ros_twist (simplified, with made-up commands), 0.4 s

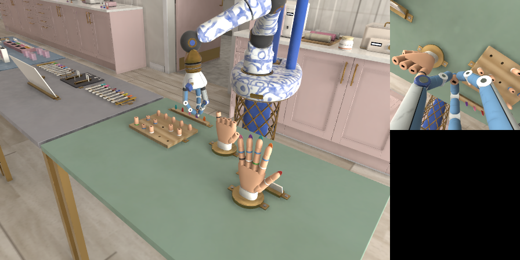R 541 -134 153, 5 14 -99, -35 -93 -15, 11, tips 0 -14 146, 11 6 146, -13 7 146. Base. Camera 1475 207 622, -82 -31 -49, -36 93 2

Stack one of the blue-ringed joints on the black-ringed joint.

twist: {linear: {x: -0.049, y: 0.129, z: 0.094}, angular: {x: 0.16, y: -0.07, z: -0.01}}
gripper: {position: 0.000}
thumb: {thumb_x: 0.000, thumb_y: 0.000, thumb_z: 0.000}
index: {index_x: 0.003, index_y: 0.001, index_z: 0.002}
middle: {middle_x: 0.000, middle_y: -0.002, middle_z: -0.002}
cmd_vel: {linear: {x: 0.000, y: 0.000}, angular: {z: 0.000}}
